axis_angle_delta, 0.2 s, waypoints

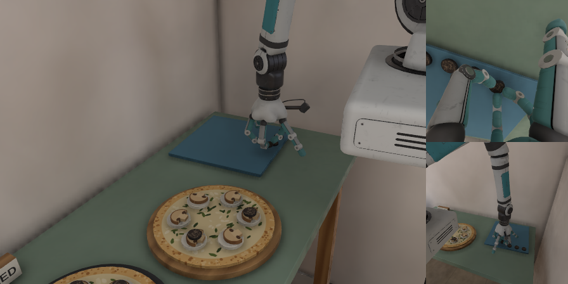R 420 -241 37, 0 0 -100, 58 82 0, 20, tips 0 -17 133, 109 -36 133, 11 15 132, -11 15 132, -108 -35 134. Base. Camera 107 694 574, 41 -78 -47, -89 -44 -5

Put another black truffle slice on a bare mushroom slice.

position: 0.1 0.2 1.0; gripper: 1.8; thumb: 0.0 0.1 -0.1; index: 0.1 0.0 -0.1; middle: -0.1 -0.1 0.0; ring: 0.1 -0.1 -0.1; little: -0.3 -0.1 -0.2
